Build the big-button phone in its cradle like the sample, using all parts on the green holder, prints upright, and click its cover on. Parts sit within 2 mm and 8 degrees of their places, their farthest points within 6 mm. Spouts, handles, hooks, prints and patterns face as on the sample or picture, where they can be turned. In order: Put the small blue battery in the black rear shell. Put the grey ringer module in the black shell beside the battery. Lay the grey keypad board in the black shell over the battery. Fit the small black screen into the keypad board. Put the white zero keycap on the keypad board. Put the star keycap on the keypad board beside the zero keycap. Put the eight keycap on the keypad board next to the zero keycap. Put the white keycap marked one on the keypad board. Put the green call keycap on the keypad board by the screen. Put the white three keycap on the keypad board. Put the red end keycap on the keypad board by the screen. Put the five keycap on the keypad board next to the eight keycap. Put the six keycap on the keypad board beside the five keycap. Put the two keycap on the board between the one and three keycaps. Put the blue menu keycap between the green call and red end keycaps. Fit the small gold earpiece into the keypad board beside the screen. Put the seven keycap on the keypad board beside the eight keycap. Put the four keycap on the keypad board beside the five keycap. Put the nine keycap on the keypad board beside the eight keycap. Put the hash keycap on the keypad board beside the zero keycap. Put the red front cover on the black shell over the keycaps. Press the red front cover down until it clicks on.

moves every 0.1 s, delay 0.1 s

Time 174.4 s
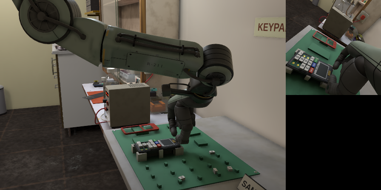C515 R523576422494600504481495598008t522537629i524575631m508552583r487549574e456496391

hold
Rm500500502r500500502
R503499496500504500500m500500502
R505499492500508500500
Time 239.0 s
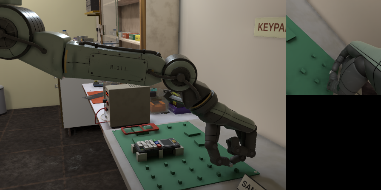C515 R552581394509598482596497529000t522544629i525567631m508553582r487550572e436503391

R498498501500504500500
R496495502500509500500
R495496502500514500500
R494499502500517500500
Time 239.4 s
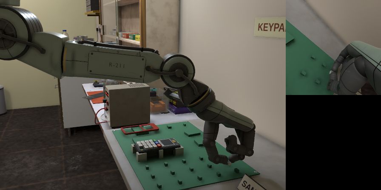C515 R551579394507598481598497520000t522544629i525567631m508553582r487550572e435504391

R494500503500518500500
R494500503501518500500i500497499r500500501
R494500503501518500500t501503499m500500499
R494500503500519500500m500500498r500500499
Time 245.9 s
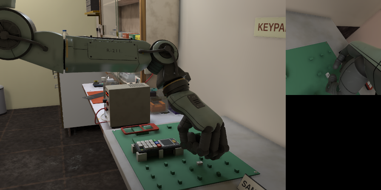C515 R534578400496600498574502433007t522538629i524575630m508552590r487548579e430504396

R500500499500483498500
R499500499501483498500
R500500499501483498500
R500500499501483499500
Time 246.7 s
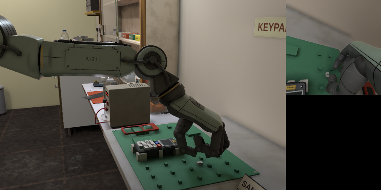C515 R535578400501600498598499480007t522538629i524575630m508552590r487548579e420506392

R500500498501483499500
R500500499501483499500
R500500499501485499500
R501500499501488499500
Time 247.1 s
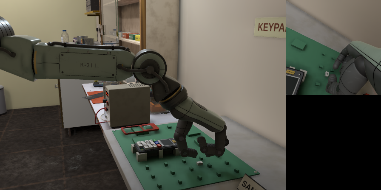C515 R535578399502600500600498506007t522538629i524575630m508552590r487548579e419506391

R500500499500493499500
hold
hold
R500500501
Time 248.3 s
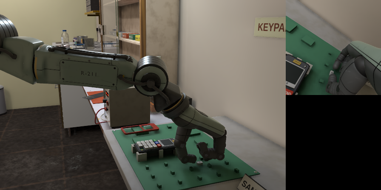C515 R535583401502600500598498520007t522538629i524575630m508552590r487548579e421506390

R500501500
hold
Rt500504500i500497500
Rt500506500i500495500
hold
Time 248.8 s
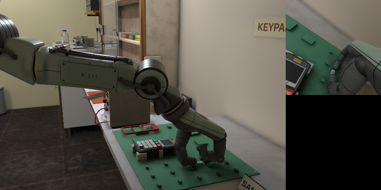C515 R535584401503600500598497520006t522539629i524574631m508552590r487548579e422506390

Rt500503500i501495500
Rt500498500i500499500
Rt500500498i500498498m500500498r500500499
Rt500502498i500497498m500499496r500500496
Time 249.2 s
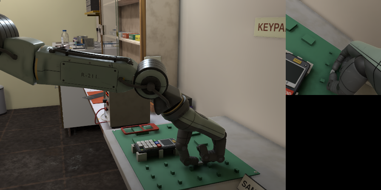C515 R535584401503600500598497520000t522543629i524570631m508552590r487548579e422506390

Rt500503499i500496499
R500499500m500500496r500500496
R500498500m500500496r500500497
R500496500t501504498i501497498m500500496r500500497
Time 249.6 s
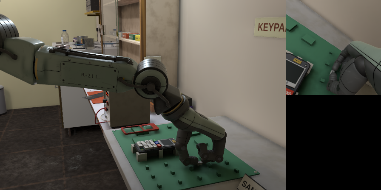C515 R535584401503600500598497520000t522542629i524569631m508552585r487548575e422506390

R500494500t501505498i501497498m500500496r500501497
R500494500
R500496500m500501497r500501498
R500497500
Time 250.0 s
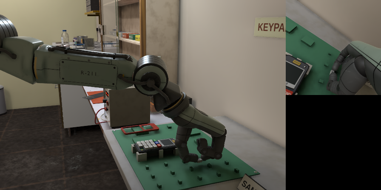C515 R535582401503600500598497520000t522542629i525569631m508552580r487549571e421506390

Rm500501498r500501498
hold
hold
R499494500500501500500
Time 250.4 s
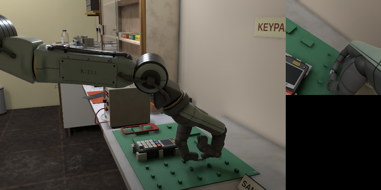C515 R535581401503600500598497520000t522543629i525569631m508553578r487550569e421506390

R497489500500504500500
R492487502501509500500
R487488504501514500500
R486490504500517500500
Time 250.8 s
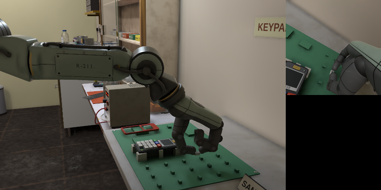C515 R533576401503600501599497510000t522543629i525569631m508553578r487550569e418506391

R486494504500518501500
R486497504501518501500
R486499503501518501500
R486500503501518500500
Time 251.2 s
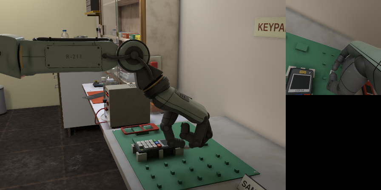C515 R526574403502600501598498483000t522543629i525569631m508553578r487550569e410507391

R485501504500518500500
R486500504500518501500
R486500504501518501500
R486500504501518500500
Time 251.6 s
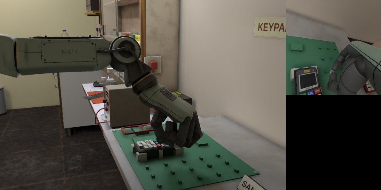C515 R520574404502600501590498456000t522543629i525569631m508553578r487550569e407507390

R486500504501519500500
R486500504501519501500
R485500503501518501500
R485501503500518500500
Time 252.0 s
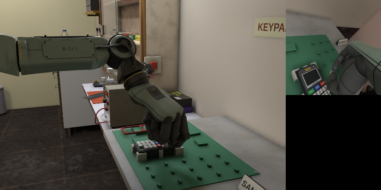C515 R514574406503600502574499433000t522543629i525569631m508553578r487550569e407507389

R486501504500518500500
R486500504501518501500
R486500504501518501500
R486500505501518500500
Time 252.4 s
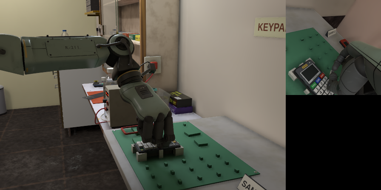C515 R507574407504600502553499415000t522543629i525569631m508553578r487550569e409507390

R486500504501518500500
R485501504501518501500
R486502504501517501500
R491505503501512501500
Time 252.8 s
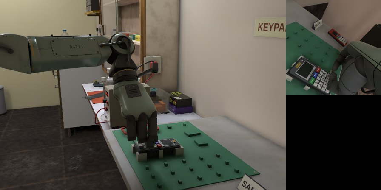C515 R500574409505600502527500404000t522543629i525569631m508553578r487550569e412507392

R495508502501506501500
R498506500500502501500
R500502500
hold
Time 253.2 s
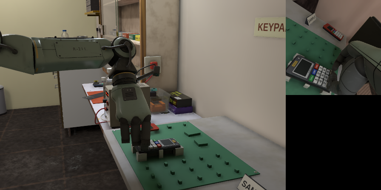C515 R498576410505600502519501402000t522543629i525569631m508553578r487550569e413507393

hold
R500500501
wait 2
R500501500
hold
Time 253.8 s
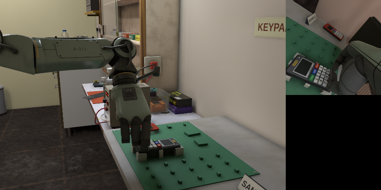C515 R498577410505600502519501402000t522543629i525569631m508553578r487550569e414507393

R500502500
hold
Rt501503499i500497499
Rt500501500i500499500
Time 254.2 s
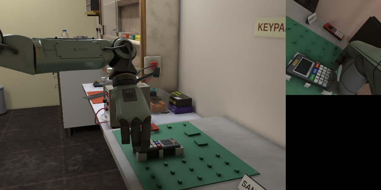C515 R498577410505600502519501402000t522543629i525569631m508553578r487550569e414506393

Rt500499500i500501500
hold
Rt500498500i500501500
Rt500498500i500502500
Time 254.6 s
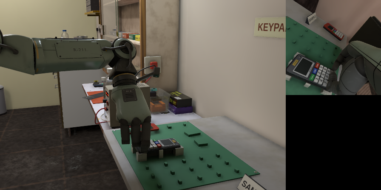C515 R498577410505600502519501402001t522542629i525570631m508553578r487550569e414506393

Rt500496500i500503500
Rt500496500i500503500
hold
hold
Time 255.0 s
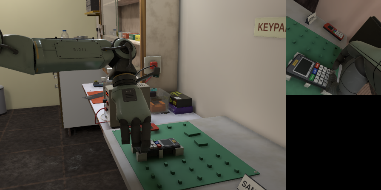C515 R498577410505600502519501402006t522538628i525573631m508553578r487550569e414507393

hold
R500498500
R500497500
R500495500t500501501m500499504r500499504
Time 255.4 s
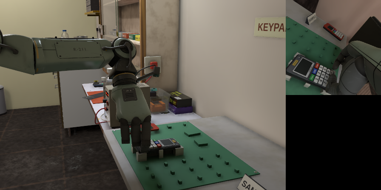C515 R498577410505600502519501402007t522537628i525574631m508553578r487550569e414507393

R499494500t500501500i499500500m500500507r500499506
Rm500500507r500498507
R500499500m500500507r500499506
Rm500499504
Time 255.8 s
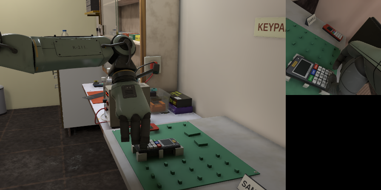C515 R498575410505600502519501402006t522538629i524574631m508553585r487549576e413507393

Rm500500503r500500503
R500499501m500500502
R500497504
R500496509t500498500i500502500
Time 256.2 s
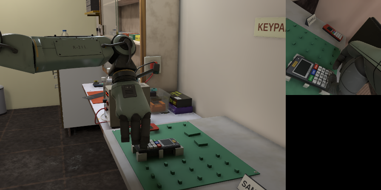C515 R498575410505600502519501402006t522538628i524574631m508552589r487548580e413507393

R500497517500498501500t500495500i500506500
R500499525500497501500t500491502i499509500
R500500534499497501500t500490502i499510500
R500500541499496502500t499489501i498510499
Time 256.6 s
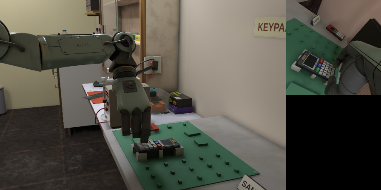C515 R498574419504600501522500402016t522532630i523581631m508552589r487548580e416506395

R501500545500495502500t498490504i498510505
R500500547500495501500t498493504i498507505
R500500546499496501500
R500500543499496502500t499499501
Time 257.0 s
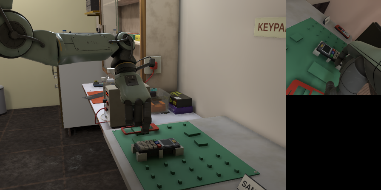C515 R498574439503600500529499404033t520520634i521593635m508552589r487548580e424505404

R500502536500496502500t500499500
R499504528501497501500
R499506517t501500500
R500507509500499500500
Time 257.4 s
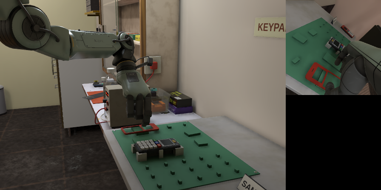C515 R498575454501600499533498406035t520519634i521593636m508552589r487548580e430502415

R501505503
hold
R500500499501500501500
hold
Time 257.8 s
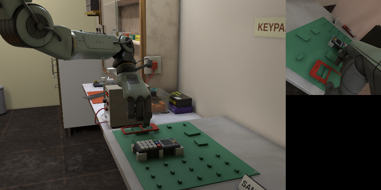C515 R498577455501600499534498406034t521520634i521593636m508552589r487548580e431501418

R499500500500500500500
hold
R500500500
R501503500
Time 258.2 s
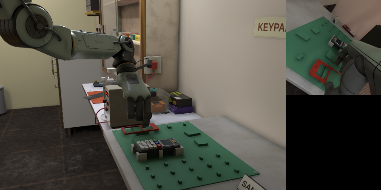C515 R498577455500600499534499406034t521520634i521593636m508552589r487548580e431501417

R500507499
R500509499
R500509500
R500508500
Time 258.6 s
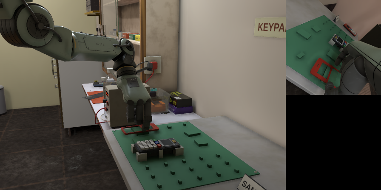C515 R498580455500600499534499406034t521520634i521593636m508552589r487548580e431501418

R500507500
R500504500
hold
hold
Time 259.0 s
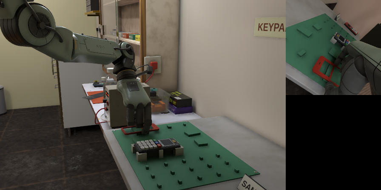C515 R498582455500600499534499406034t521520634i521593636m508552589r487548580e432500419

R500500500t501503495i501497495
Rt501505495i501495495
Ri501495496
Rt500500502i500499501
Rt499502502i500498502m500500497r500500497
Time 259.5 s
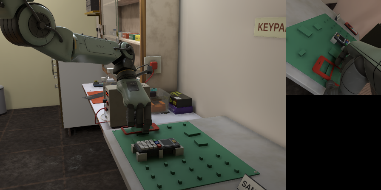C515 R498582455500600499534499406030t522522630i522590631m508552589r487548580e432500419

Rm500500496r500500496
R500500499t500504498i500497499m500500496
R500499500m500500496r500500496
R500497500i500498499m500500496
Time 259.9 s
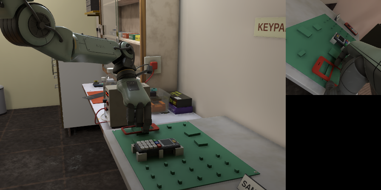C515 R498582455500600499534499406030t521522632i522588632m508552585r487548576e432500419

R500495500m500500496r500500497
R500494499m500500496r500501497
R500495500
R500497500m500501498r500501498
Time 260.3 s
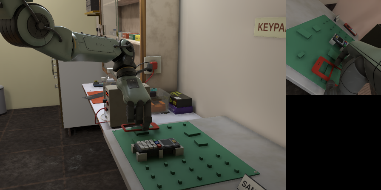C515 R498580455500600499534499406029t521523631i522589632m508552580r487549571e432500418

hold
Rm500501499r500501498
hold
hold
R501494497
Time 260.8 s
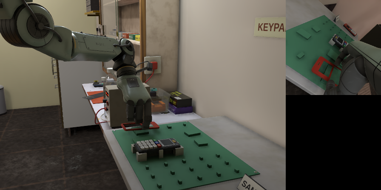C515 R498579455500600499534499406029t521523631i522589632m508553578r487550569e431501418

R502489493
R505488484500500499500
R508489474
R511493463500501498500
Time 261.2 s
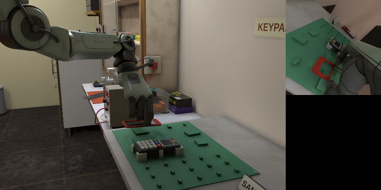C515 R499575450501600499534499406029t521523631i522589632m508553578r487550569e430502415

R513498455500501497500
R514500452500501497500
R514500453500501497500
R513500459
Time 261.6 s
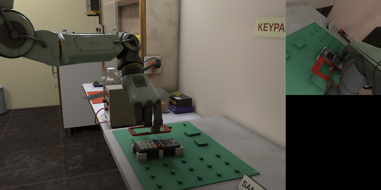C515 R505574430504600500532498405029t521523631i522589632m508553578r487550569e425505404

R510501467500501498500
R506504480
R503507491
R501505498499500499500
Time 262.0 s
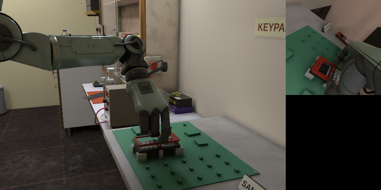C515 R509575418506600500531499405029t521523631i522589632m508553578r487550569e422506398

hold
hold
R500500500
hold
R500501500
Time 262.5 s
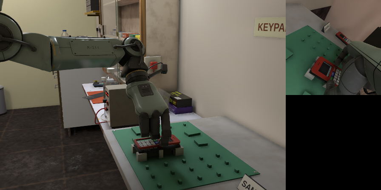C515 R509576418506600500531498405029t521523631i522589632m508553578r487550569e422506398

R500502500
R500503500
R500503500
R500502500
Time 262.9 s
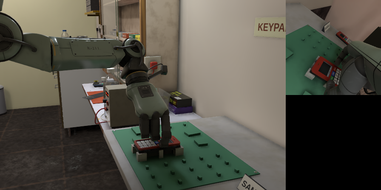C515 R509577418506600500531498405029t521523631i522589632m508553578r487550569e422506398

Rt501502500i500498499
Rt500501500i500499500
Rt500500501i500500501
R500498500t500499501i500501501
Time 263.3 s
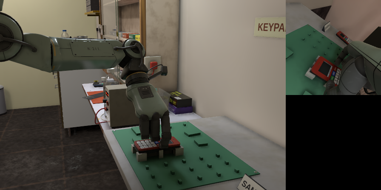C515 R509577418506600500531498405029t522523631i522589632m508553578r487550569e422506398

R500497500
R500496500t500499500m500499504r500499504
R500495500t500499500i500501500m500499507r500499506
R500496500i500502500m500499508r500499507
